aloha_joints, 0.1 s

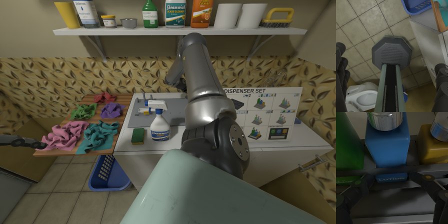R joints -48 127 -19 80 -71 17 -30, 197 -783 903, -65 -40 -64, -53 85 1, 52, tips 0 -37 145, 23 87 140, 0 33 146, -23 89 140. L joints 143 10 -117 96 -69 49 -97, 485 29 1132, 0 0 -100, 0 -100 0, 126, tips 0 76 145, 23 -74 147, 0 -74 147, -23 -74 147. Torso joints 676. Base. Head -61 42. Camera 95 -75 1409, 36 -64 -68, -87 -49 0
[2.489, 0.181, -2.043, 1.678, -1.205, 0.864, -1.701, 1.00, 0.000, 0.076, 0.145, 0.023, -0.074, 0.147, 0.000, -0.074, 0.147, -0.023, -0.074, 0.147, -0.844, 2.211, -0.334, 1.396, -1.232, 0.290, -0.522, 0.42, 0.000, -0.037, 0.145, 0.023, 0.087, 0.140, 0.000, 0.033, 0.146, -0.023, 0.089, 0.140, 0.676, 0.000, 0.000, 0.000, -1.056, 0.741]

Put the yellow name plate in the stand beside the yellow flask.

[2.489, 0.181, -2.042, 1.679, -1.205, 0.864, -1.701, 1.00, 0.000, 0.076, 0.145, 0.023, -0.074, 0.147, 0.000, -0.074, 0.147, -0.023, -0.074, 0.147, -0.844, 2.211, -0.334, 1.396, -1.231, 0.290, -0.522, 0.43, 0.000, -0.038, 0.145, 0.023, 0.098, 0.132, 0.000, 0.035, 0.147, -0.023, 0.098, 0.133, 0.676, 0.000, 0.000, 0.000, -1.056, 0.741]
